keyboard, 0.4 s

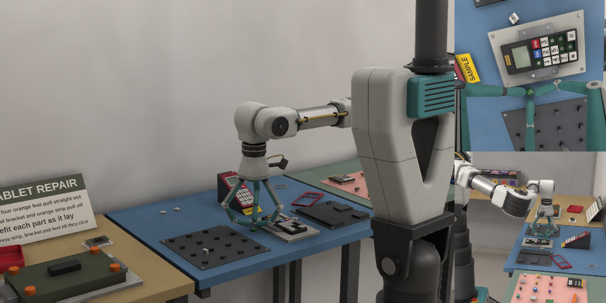R 62 614 1495, 0 100 0, -14 0 -99, 19, tips 0 -16 168, 14 8 168, -14 8 167. Base. Camera 608, 0 26 97, 100 1 0

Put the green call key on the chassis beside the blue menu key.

> a1 f9 s1 z3
